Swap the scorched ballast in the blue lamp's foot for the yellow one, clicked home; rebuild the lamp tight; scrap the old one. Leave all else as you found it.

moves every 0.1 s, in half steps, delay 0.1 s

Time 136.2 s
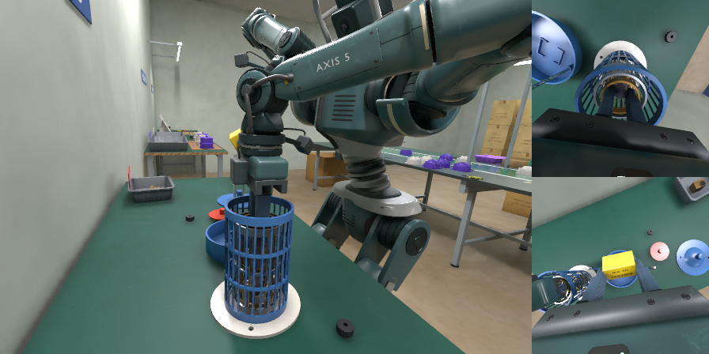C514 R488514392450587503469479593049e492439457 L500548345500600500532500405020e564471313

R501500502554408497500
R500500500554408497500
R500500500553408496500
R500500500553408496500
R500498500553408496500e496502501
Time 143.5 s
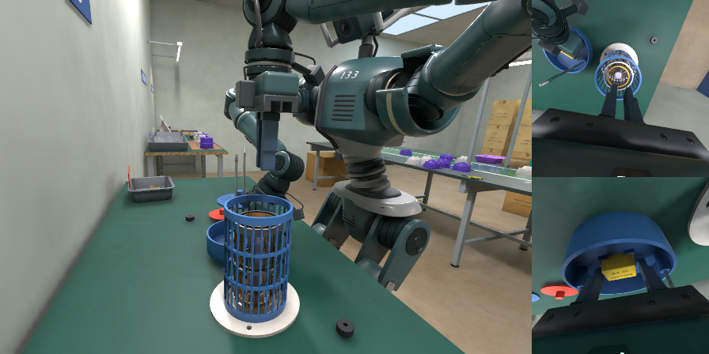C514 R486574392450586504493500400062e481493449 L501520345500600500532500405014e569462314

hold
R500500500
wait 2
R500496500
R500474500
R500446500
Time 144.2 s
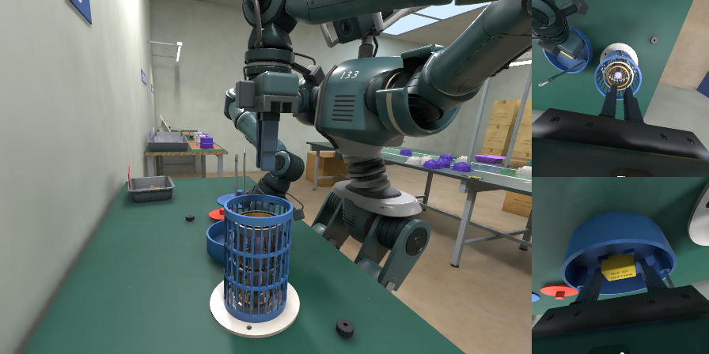C514 R487573392450587503494500400062e480491449 L501520345500600500532500405014e569462314

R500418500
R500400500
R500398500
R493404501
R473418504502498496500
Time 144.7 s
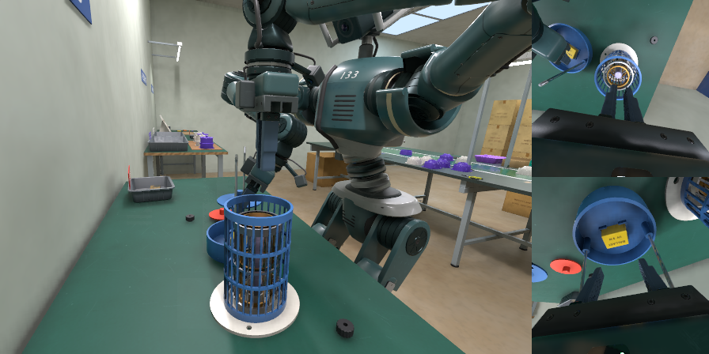C514 R486549392450587503494500400062e478476453 L501520345500600500532500405014e569462314

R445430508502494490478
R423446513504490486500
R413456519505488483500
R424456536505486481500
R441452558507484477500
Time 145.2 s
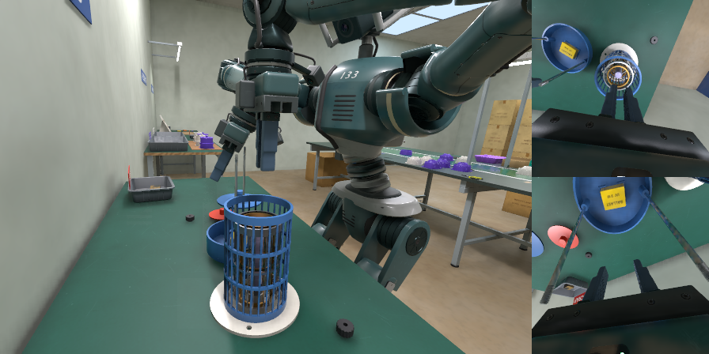C514 R469532396460592502502503400040e471469469 L501520345500600500532500405014e569462314

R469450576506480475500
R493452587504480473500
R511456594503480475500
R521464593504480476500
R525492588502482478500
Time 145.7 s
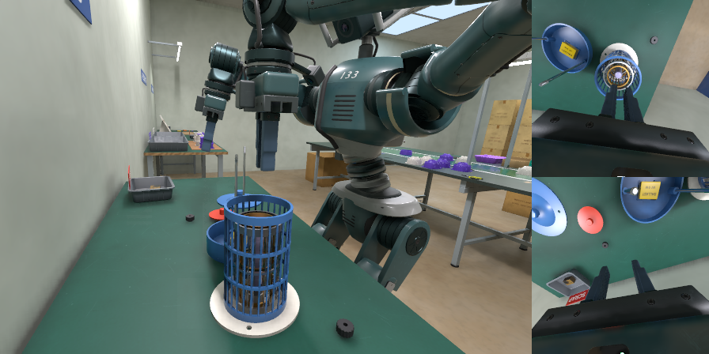C514 R465519418483598500522504402040e467467495 L501520345500600500532500405014e570462314

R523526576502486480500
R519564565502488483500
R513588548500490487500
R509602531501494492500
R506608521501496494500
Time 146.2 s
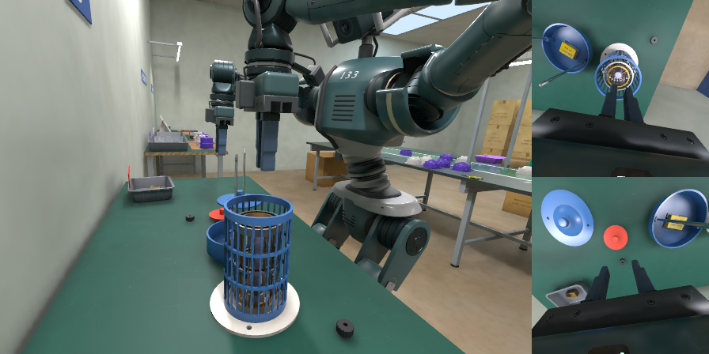C514 R469533436498600500534500406040e467478511 L501520345500600500532500405014e570462314

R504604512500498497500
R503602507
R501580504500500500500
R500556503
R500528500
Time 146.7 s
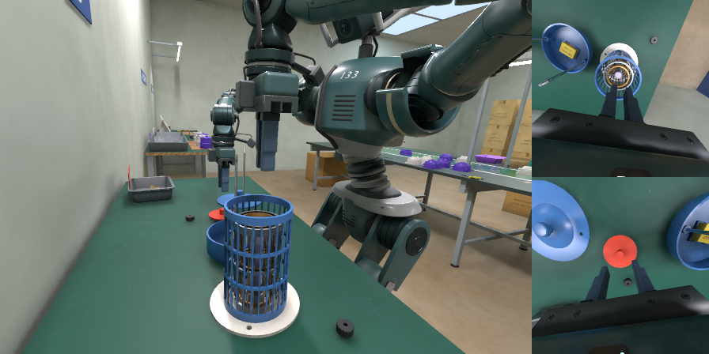C514 R470558438500600500535500406040e468490512 L501520345500600500532500405014e569462314

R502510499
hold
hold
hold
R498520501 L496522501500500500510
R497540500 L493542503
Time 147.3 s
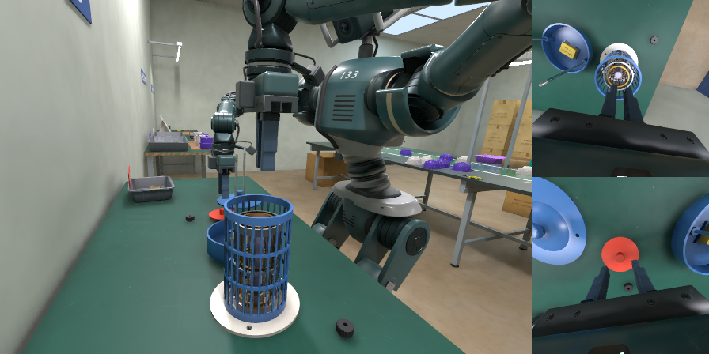C514 R470561438500600500535500406040e468492512 L501520345500600500532500405014e569462314

R497548500e500516490 L491546505
R498544501500498500500 L493538503
R500538500 L496522501
R500532500
R500518500 L500500500
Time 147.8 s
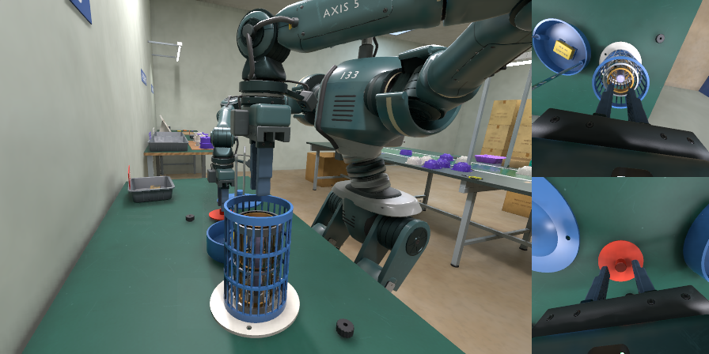C514 R470573438500600500536500407040e468496510 L499530346500600500532500405024e566465314

hold
R500500500
R500500500500500500460
hold
hold
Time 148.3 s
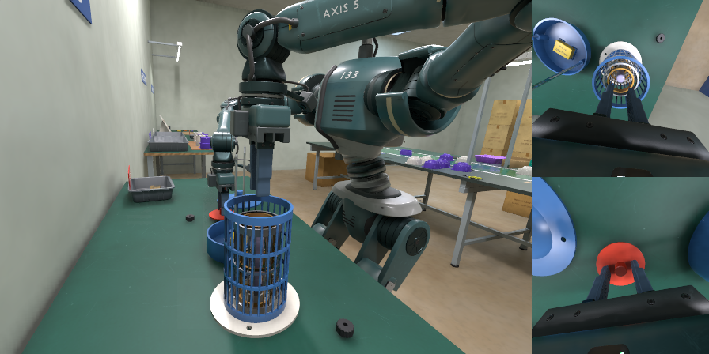C514 R470574438500600500536500407028e468497510 L499530346500600500532500405024e567465314

hold
hold
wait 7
L500502500
hold
hold
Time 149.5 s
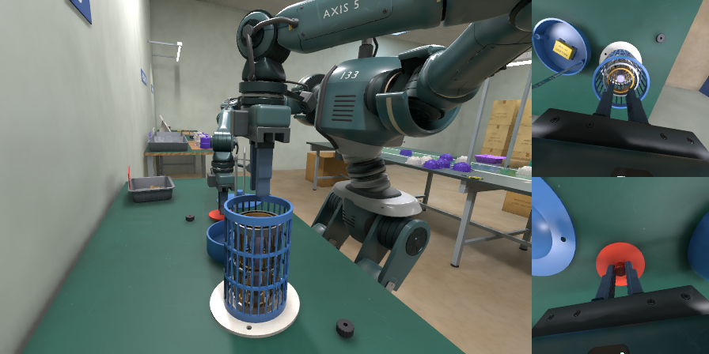C514 R470574438500600500536500407018e468497510 L499530346500600500532500405024e567465314

hold
R500472500 L500520500500502500500
R500440500 L500540500500504500500
R501414502 L500548500500504500500
R501400502 L500546500500504500500e496508498
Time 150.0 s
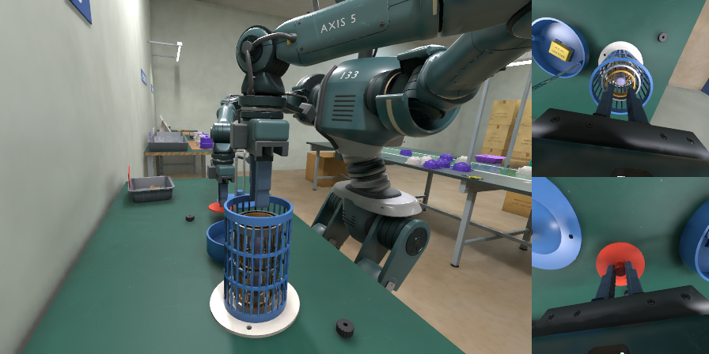C514 R470563438500600500536500407018e468491512 L499537346500600500530500405024e565467314

R504392505 L500542500
R505390506 L500538500
R506392511 L500532500
R508392514 L500528500
R512394518e511444517 L500516500
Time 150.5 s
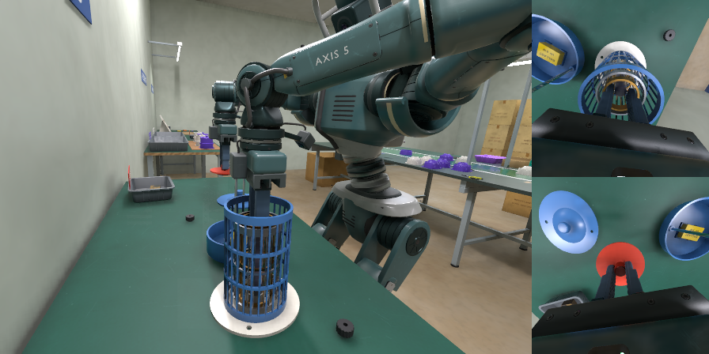C514 R472533441500600500536500407018e469478516 L500547346500600500529500404024e563470314

R516396523502502499500 L500504500501500502490
R521400529 L500500500
R525410537 L500500500500500500500
R522430536
R518454529
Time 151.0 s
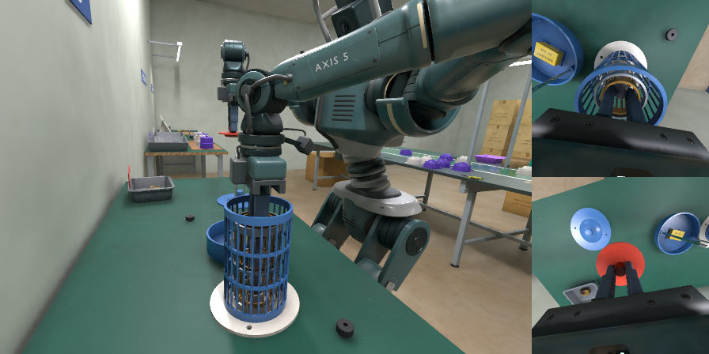C514 R477508450500600500535500406018e473467523 L499548346500600500529500404019e564470314

R511478517500500500500
hold
R500500500
hold
L500496500
L500478500
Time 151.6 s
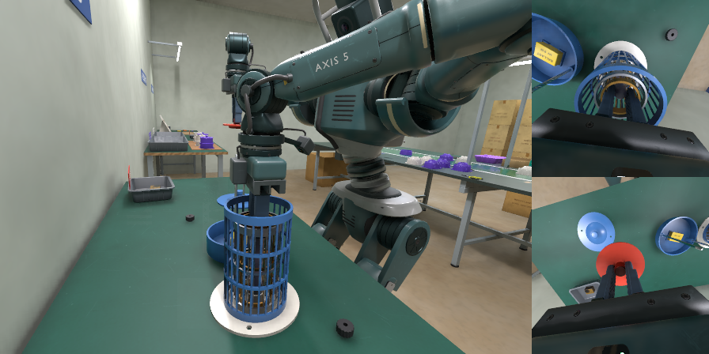C514 R479505452500600500535500406018e474466525 L500548346500600500529500404019e564470313

L500454500
L498428501
L500406503e514466504
L498394501e513460507
L498392501e508464509
